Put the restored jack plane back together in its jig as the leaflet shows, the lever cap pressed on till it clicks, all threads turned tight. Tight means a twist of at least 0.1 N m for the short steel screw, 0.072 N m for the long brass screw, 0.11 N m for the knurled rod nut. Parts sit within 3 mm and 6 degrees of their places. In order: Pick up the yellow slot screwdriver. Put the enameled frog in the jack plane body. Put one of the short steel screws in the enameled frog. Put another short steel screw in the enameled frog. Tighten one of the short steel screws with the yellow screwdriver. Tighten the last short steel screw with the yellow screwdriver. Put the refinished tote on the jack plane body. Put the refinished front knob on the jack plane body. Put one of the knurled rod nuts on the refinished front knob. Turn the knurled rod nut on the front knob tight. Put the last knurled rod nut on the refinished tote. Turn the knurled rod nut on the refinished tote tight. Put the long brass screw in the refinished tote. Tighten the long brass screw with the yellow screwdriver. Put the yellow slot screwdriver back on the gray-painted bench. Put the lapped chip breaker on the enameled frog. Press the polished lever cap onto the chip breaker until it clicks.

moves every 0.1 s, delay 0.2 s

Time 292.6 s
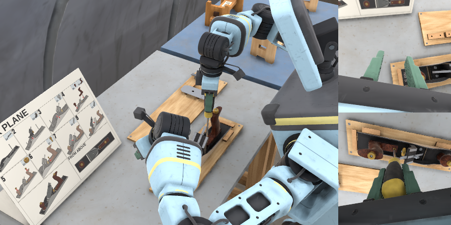C539 R531711513499600500475499403029e578668575 L481715466464581546578499562041e512681366

R500501501500551500500
R500501500500552500500
R500501500501552500500
R500501500501552500500e503487497
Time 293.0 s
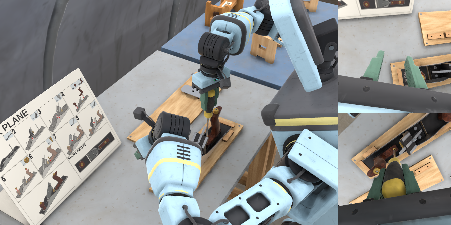C539 R531711513499600500414499449029e579664574 L481715466464581546578499562041e512681366

R500501501500552500500
R500501501500553500500
R500501500501552500500
R500501500501551500500e503487495
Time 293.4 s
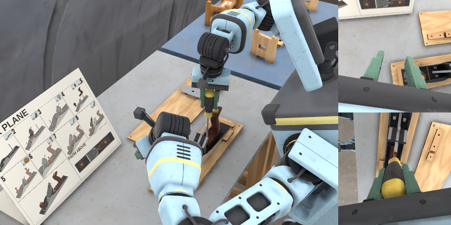C539 R531711513500600500404500527029e580659573 L481715466464581546578499562041e512681366

R500501500501552500500
R500501500501553500500
R500501500501552500500e504485494
R500500501501548500500
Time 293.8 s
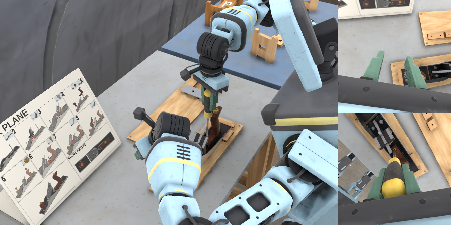C539 R531711513501600500452500587029e582654572 L481715466464581546578499562041e512681366

R500498500501528500500
R500495500501503500500
R500494500500474500500
R500497501500452500500
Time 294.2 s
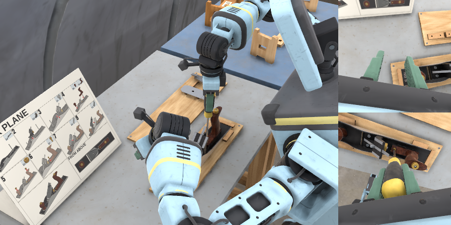C539 R531711513501600500503500600029e583649570 L481715466464581546578499562041e512681366

R500500501500442500500e496512504
R499500500500442500500
R500500499499441500500
R500500500499441500500
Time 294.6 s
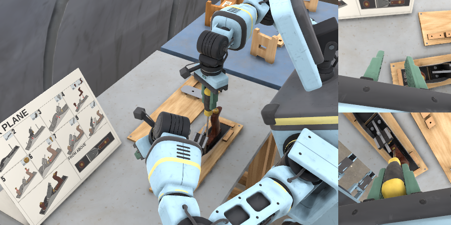C539 R531710513501600501437500578029e582653571 L481715466464581546578499562041e512681366

R500500500500442500500e496513503
R500500500500441500500
R500500499500440500500e496511501
R499500500500441500500
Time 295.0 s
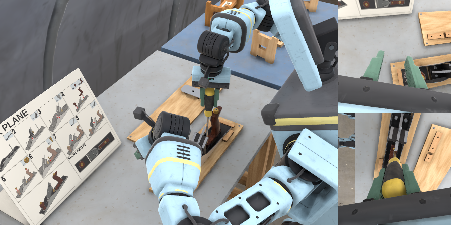C539 R531710513500600501400500499029e580660573 L481715466464581546578499562041e512681366

R500500500500442500500
R500500500499441500500e498509502
R500500500500441500500
R500500499500445500500
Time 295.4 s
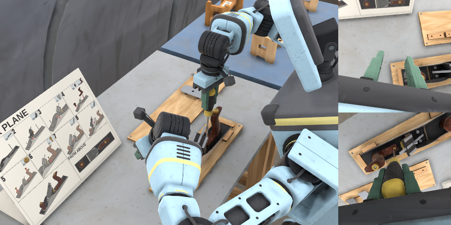C539 R531710513499600500438499421029e579665574 L481715466464581546578499562041e512681366

R500502499500466499500
R499502500500489500500
R500503500500498500500
R501503500
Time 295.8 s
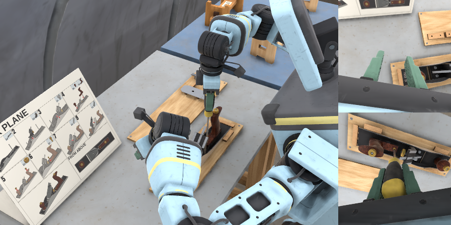C539 R531710513499600499497499400029e578669574 L481715466464581546578499562041e512681366

R500502500
hold
hold
R500501500
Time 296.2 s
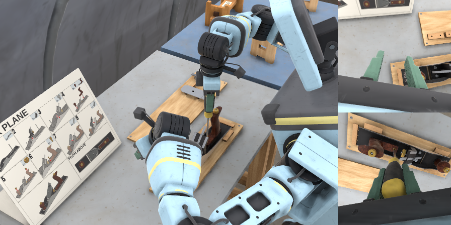C539 R531711513500600499498499400029e578669575 L481715466464581546578499562041e512681366

R500501500500504501500
R500501500500524500500
R499501500500545500500
R499501500500554500500e502489498
R500501500501557500500
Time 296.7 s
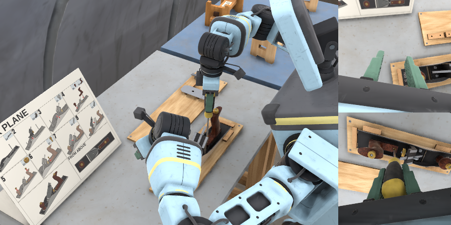C539 R531711513499600499482499402029e578669575 L481715466464581546578499562041e512681366

R500501501501556501500
R500501501501556501500
R500501501501556500500e503489498
R500501501501556500500
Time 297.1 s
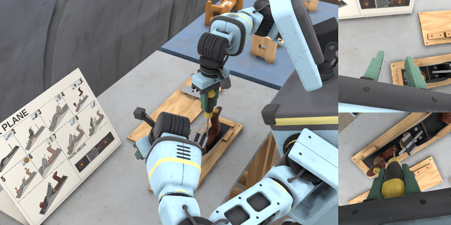C539 R531711513500600500415500448029e579664574 L481715466464581546578499562041e512681366

R500501501501556500500
R500501501501557500500e504485496
R500501501501556500500
R500501500501557500500
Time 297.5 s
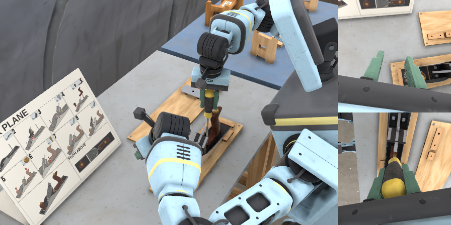C539 R531711513500600500405500530029e580660573 L481715466464581546578499562041e512681366

R500501500501557500500
R500501500501556500500e505483494
R501501500501556499500
R501501500501552499500
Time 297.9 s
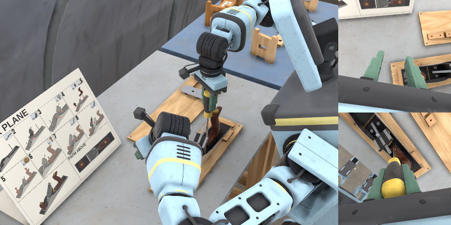C539 R531711513501600500461501592029e582654572 L481715466464581546578499562041e512681366

R500500500501532499500
R500500500501512499500
hold
hold
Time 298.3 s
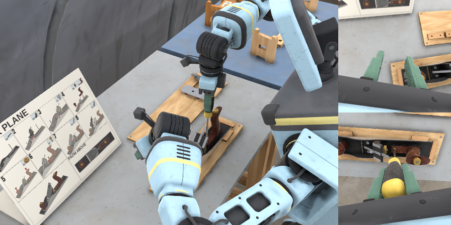C539 R531711513501600499530501595029e584648570 L481715466464581546578499562041e512681366

R501501501500506500500
R501501501500513500500
R500501500501516499500
R500501500501517499500
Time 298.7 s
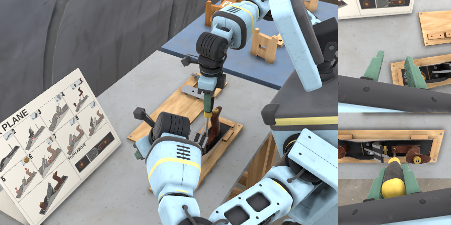C539 R531711513501600499535500594029e584648570 L481715466464581546578499562041e512681366

R500501500501517499500
R501501500500516500500
R501501501500510500500
hold
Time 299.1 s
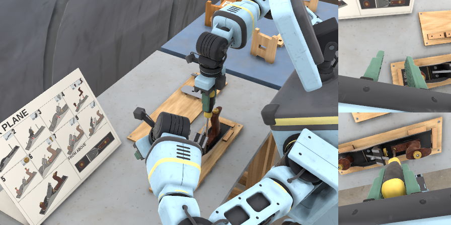C539 R531711513501600499557500582029e585646569 L481715466464581546578499562041e512681366

R500501500
hold
R500501500500499499500
R500500500500495499500
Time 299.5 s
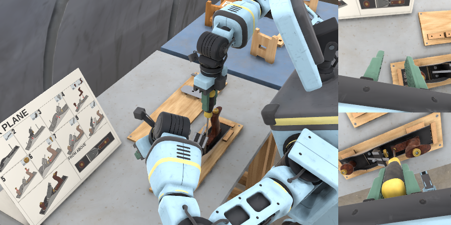C539 R531711513500600499564501577029e585645569 L481715466464581546578499562041e512681366

R500498500500492499500
R500490500500494500500
R500482500500497500500
R501481500
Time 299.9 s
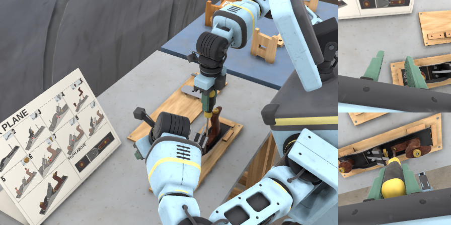C539 R531711513501600499559500581029e585646568 L481715466464581546578499562041e512681366

R500486500
R500493500
hold
hold
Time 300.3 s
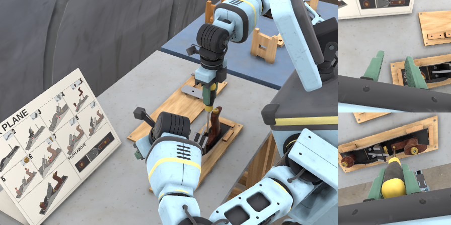C539 R531704513501600499557500582029e586644568 L481714466464581546578499562041e512681366

hold
R497499503502494502500
R494498507503486505500
R492496511504477509500e507498507
R490495514506470512500e510498510
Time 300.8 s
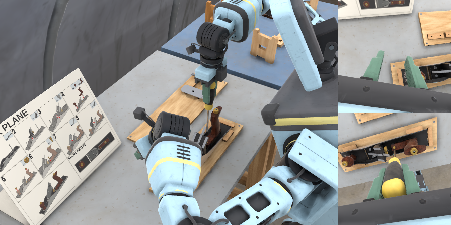C539 R531704513500600500554500584029e586644568 L481715466464581546578499562041e512681366

R489495515507465513500e512501514
R489495513507463513500
R489495512507464513500
R490495511507463514500 L500499502500501500500
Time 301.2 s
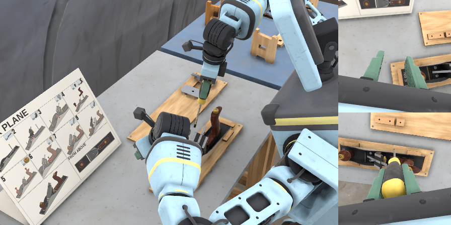C539 R527702519482598505513497599029e590644572 L481715466464581546578499562041e512681366

R491496510508463514500 L503497509500504500500
R491495508508463513500e515512521 L507493517501509500503
R491495507507463513500e515515521 L512487529502517500500
R492495507507463514500e516519522 L516482540503523500500
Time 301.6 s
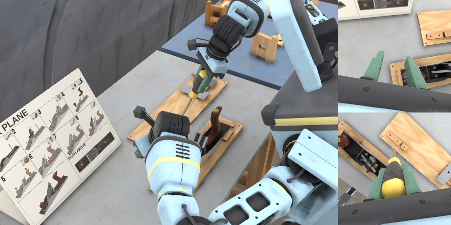C539 R522700524460592499460483590029e596648582 L482714468465581547580499560041e511681367

R493496508507463513500e515523522 L519480547503527500500
R493495507507464513500e513523519 L520479549503529501505
R493495507507463514500e512524517 L521478549503530501500
R493495507507463514500 L521478548504530500503
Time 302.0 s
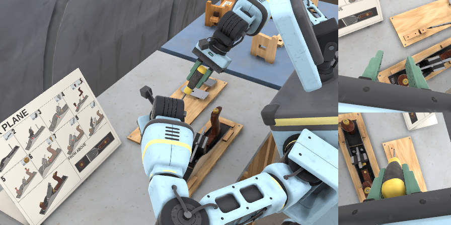C539 R518697527447583483424463553029e602656591 L488707484482579559595498531044e504676377

R493494508507464513500e502534512 L520478546504529500500
R494495508508464513500e494544508 L520479545503528500500
R494496509507465513500e493537504 L519479543503527500500
R494496510507466512500e493524500 L518481540503526500503
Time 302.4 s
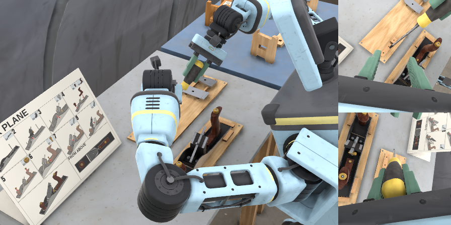C539 R515695530447575461418443503029e605669598 L497697506510576564599498486052e496672396

R495494509506473511500e491515497 L514483531503520501500
R497497506504481507500e493509497 L510491521502513501500
R498498503502490504500 L505495510501506500500
L501498503
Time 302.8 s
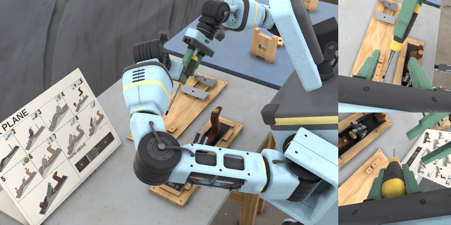C539 R513693535457571444438432461029e602681598 L504688523533574559587500451055e493671418

L500500500501500500500
hold
hold
L501504503
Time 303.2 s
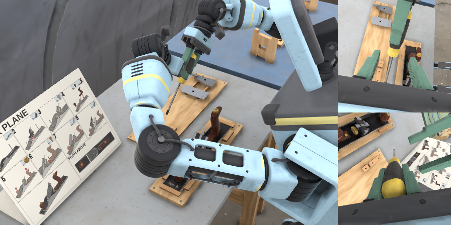C539 R512693535459571442445430454029e601682598 L505687526536573558584501446055e493671422

L503509506
L505513509499500500500
L506513510
L507513510
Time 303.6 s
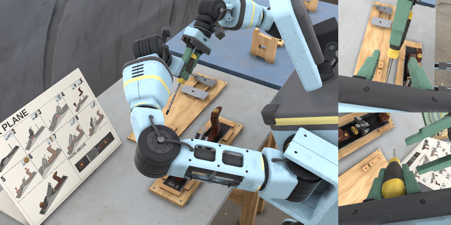C539 R512693535459571442444430454029e601682598 L506689527536573558584501446055e493672423

L506513509
L505512509
L506510508
L504506504
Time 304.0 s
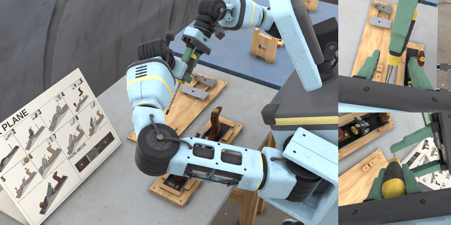C539 R512693535459571442444431454029e601682598 L508695532536574557584501446055e493674426

hold
hold
L500500500500500500460
L500500500500500500460
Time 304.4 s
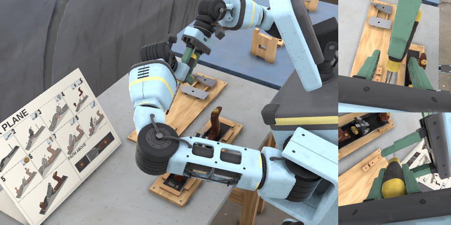C539 R512693535459571442444430454029e601682598 L510698534536574557584501446055e493675428

L500500500500500500460
L500500500500500500465
hold
hold
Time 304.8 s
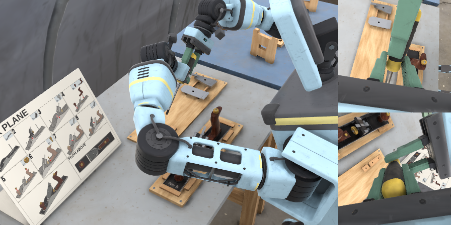C539 R512693535459571442444430454029e601682598 L510698534536574557584501446026e493675428

hold
hold
R500500500500500500523
hold
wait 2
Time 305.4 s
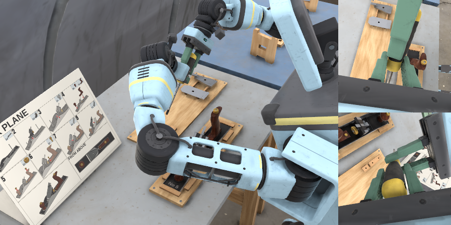C539 R512693535459571442444431454043e601682598 L510698534536574557584501446025e493675428

R502498502
R505493506
R509485512
R514477519
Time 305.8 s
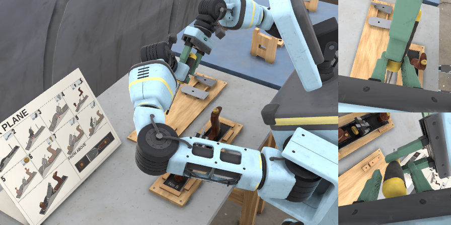C539 R513692536459571442444430454052e601681598 L510698534536574557584501446025e493675428

R519474527497505499500
R525479533493514498500
R528488536489522497500 L498502498500501501500
R527497534486528496500e553504516 L493506493501504504500
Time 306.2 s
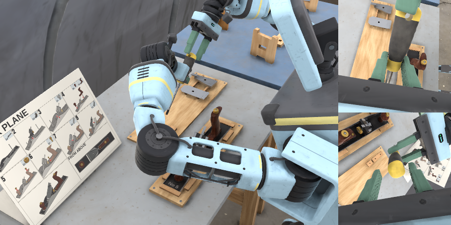C539 R520682546457569442441430460052e607679601 L510698534536574557584501446025e493675428

R524503531484532495500e555502512 L484511485501507509500
R521505528484532495500 L476518476502511514500
R520505526484532495500 L470523469502515517500
R520506526484533495500 L467526465501517519500e499506473
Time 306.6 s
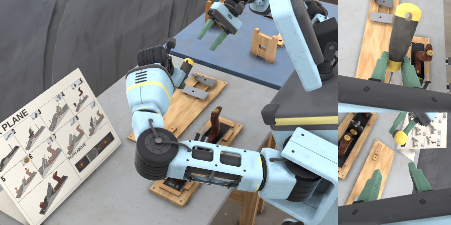C539 R531681561437561452428430505052e630680608 L505702529533576555579510440025e492676425

R519506526484533495500 L468527463500518519500
R520506526484533495500 L470527462499519518500
R520507526483533495500 L471527460498519518500
R520506526484532495500 L473525459497519517500
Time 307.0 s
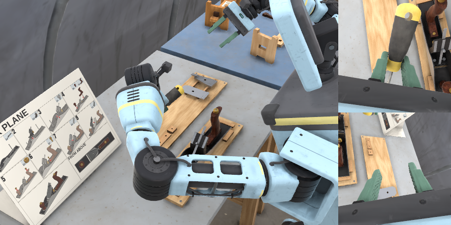C539 R539684573422557474439443555052e649681609 L491713513523584549555530422025e492680414

R522507527484533494500 L474526456496520516500
R523508527483534495500 L476526455496521515500e505505474
R523508528484533495500 L478524454495522513500e506502475
R525508529484533495500 L480522453493522512500
